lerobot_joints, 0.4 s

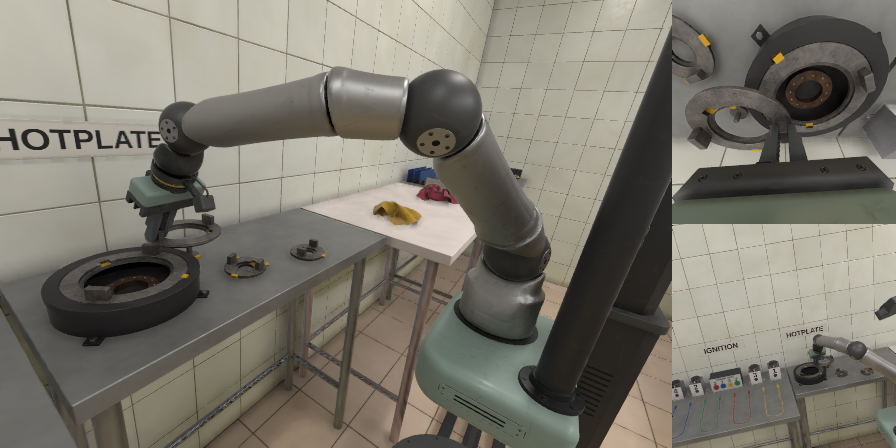R joints -74 50 -59 75 37 50 11, 593 422 976, 46 6 -88, -14 99 0, 11. Torso joints 447. Base. Camera 19 676 1213, 53 -78 -33, -81 -58 10
{"j1.pos": -74.4, "j2.pos": 50.0, "j3.pos": -59.0, "j4.pos": 75.4, "j5.pos": 36.9, "j6.pos": 49.7, "j7.pos": 10.8, "grip.pos": 10, "t1.pos": 446.6, "forward.pos": 0.0, "left.pos": 0.0, "turn_left.pos": 0.0}

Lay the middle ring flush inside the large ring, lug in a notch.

{"j1.pos": -73.0, "j2.pos": 58.9, "j3.pos": -58.2, "j4.pos": 57.8, "j5.pos": 37.8, "j6.pos": 57.1, "j7.pos": 19.0, "grip.pos": 0, "t1.pos": 448.1, "forward.pos": 0.0, "left.pos": 0.0, "turn_left.pos": 0.0}
